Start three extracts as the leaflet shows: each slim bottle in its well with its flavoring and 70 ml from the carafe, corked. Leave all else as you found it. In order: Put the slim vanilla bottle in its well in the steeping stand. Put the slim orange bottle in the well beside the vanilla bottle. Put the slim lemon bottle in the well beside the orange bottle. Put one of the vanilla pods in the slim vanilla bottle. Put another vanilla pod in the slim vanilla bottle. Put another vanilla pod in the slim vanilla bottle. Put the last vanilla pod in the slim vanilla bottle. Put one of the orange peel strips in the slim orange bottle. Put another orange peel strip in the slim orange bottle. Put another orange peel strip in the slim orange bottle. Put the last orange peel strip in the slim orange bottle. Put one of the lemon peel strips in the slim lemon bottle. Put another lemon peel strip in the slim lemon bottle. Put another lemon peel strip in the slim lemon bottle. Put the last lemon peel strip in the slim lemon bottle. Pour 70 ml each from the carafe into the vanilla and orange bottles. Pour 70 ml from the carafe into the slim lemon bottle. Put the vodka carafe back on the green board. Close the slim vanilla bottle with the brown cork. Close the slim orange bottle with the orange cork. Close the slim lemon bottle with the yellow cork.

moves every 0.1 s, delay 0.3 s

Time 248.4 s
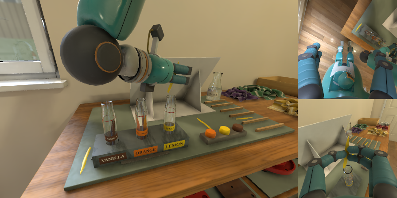C521 R519512335564521574576500435001t500490630i512508630m488507630e511436315 L443464288500600500570500571126t500575645i512426647m488426647e419431222 E454521

R505506497
R505510497
R503515498
R500517499
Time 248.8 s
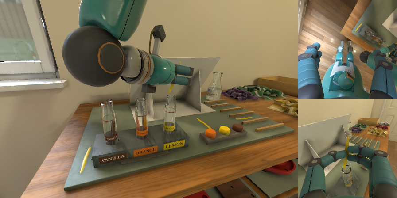C521 R520513334564521574576500435000t500490629i512508630m488507630e511437316 L443464288500600500570500571126t500575645i512426647m488426647e419431222 E454521

R499514500
R499509500m500498499
Rt500500499i500501500m500501500
Rt500495499i500506500m500507500
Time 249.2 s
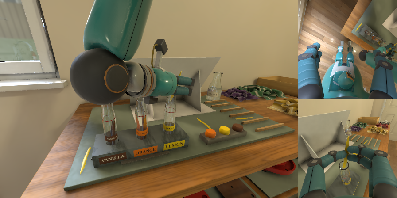C521 R520520333564521574576500435000t500490629i512508630m488507630e508442316 L443464288500600500570500571126t500575645i512426647m488426647e419431222 E454521

R500500500t500491500i500510500m500511500
Rt500491501m500510500
Rt500494501 L500500500
hold
